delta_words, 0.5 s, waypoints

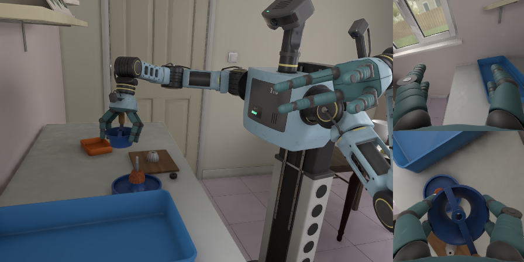R -220 317 857, -5 94 -32, -98 1 19, 77, tips 19 -45 131, 19 48 131, -19 45 131, -19 -46 131. L 177 71 417, -87 22 -43, -37 26 89, 112, tips 19 66 131, 19 -66 131, -19 -66 131, -19 66 131. Base. Camera 495, 2 31 95, 100 -7 0

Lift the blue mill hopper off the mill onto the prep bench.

R left 104 down 21 away 69 cw 23 tipleft 1 close 15t499522498i501463495m501467496r501533497 L right 0 B500500500
